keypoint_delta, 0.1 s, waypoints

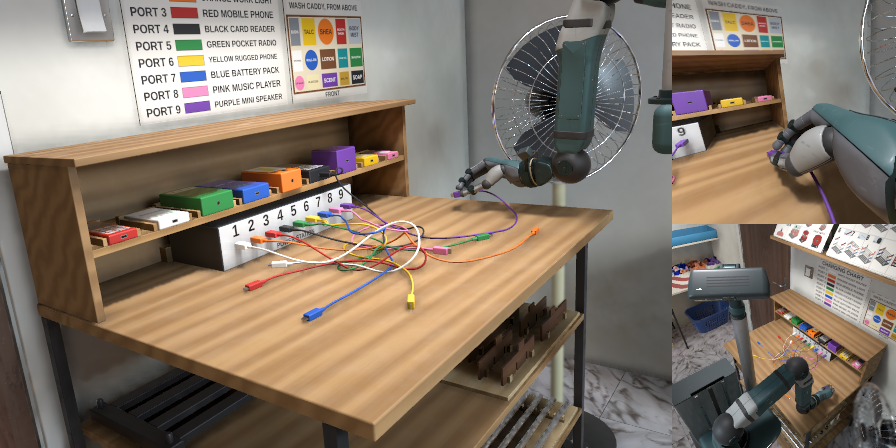R 268 289 1330, -84 53 8, -11 -33 94, 3, tips 16 38 123, 23 56 124, 6 57 125. Base. Camera 1117, -2 25 97, 100 8 0

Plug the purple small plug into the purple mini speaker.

R500482499499498506501502498t499504499i500500500m500496498
